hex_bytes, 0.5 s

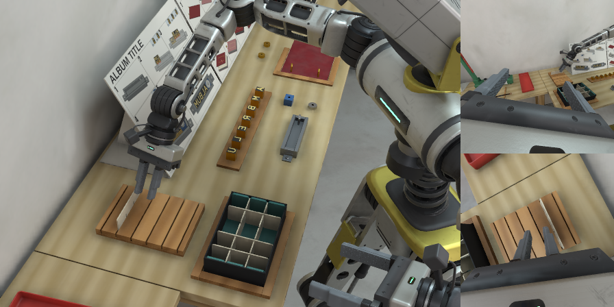R -154 969 962, -24 88 -41, -87 0 50, 24. L 174 694 542, -86 14 49, 51 28 81, 110. Base. Camera 1051, 2 66 75, 100 -4 0

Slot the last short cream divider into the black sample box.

88E9A585C9437FE5CBC8D800800800800800800000800800800
